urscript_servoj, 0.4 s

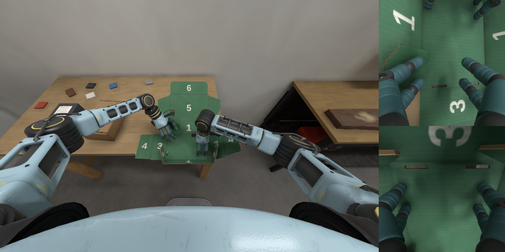R joints 48 24 -76 91 52 -86 -117, 425 -64 865, 0 0 -100, -100 0 0, 100, tips 19 -58 131, 19 58 131, -19 58 131, -19 -58 131. L joints 65 33 -89 70 110 -68 30, 469 91 901, -26 -49 -83, -96 1 30, 53, tips 18 36 131, 19 -34 130, -19 -36 131, -19 36 131. Torso joints 805. Base. Head 0 56. Camera 120 0 1494, 56 0 -83, 0 -100 0
servoj([0.8378, 0.4233, -1.3208, 1.5890, 0.9091, -1.4984, -2.0352]) # right
rq_move(26) # right
set_thumb([0.019, -0.058, 0.131]) # right
set_index([0.019, 0.058, 0.131]) # right
set_middle([-0.019, 0.058, 0.131]) # right
set_ring([-0.019, -0.058, 0.131]) # right
servoj([1.1307, 0.5744, -1.5564, 1.2254, 1.9226, -1.1830, 0.5321]) # left
rq_move(133) # left
set_thumb([0.018, 0.036, 0.131]) # left
set_index([0.019, -0.034, 0.130]) # left
set_middle([-0.019, -0.036, 0.131]) # left
set_ring([-0.019, 0.036, 0.131]) # left
set_torso([0.805])
set_base([0.000, 0.000, 0.0000])
set_head([-0.0015, 0.9783])

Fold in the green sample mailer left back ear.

servoj([0.8245, 0.4186, -1.3297, 1.5628, 0.8975, -1.4748, -2.0364]) # right
rq_move(30) # right
set_thumb([0.019, -0.058, 0.132]) # right
set_middle([-0.019, 0.053, 0.132]) # right
set_ring([-0.019, -0.059, 0.131]) # right
servoj([1.1393, 0.6869, -1.5233, 1.2388, 1.9998, -1.3469, 0.4952]) # left
rq_move(127) # left
set_index([0.019, -0.036, 0.131]) # left
set_torso([0.804])
set_base([0.000, 0.000, -0.0001])
set_head([-0.0031, 0.9756])
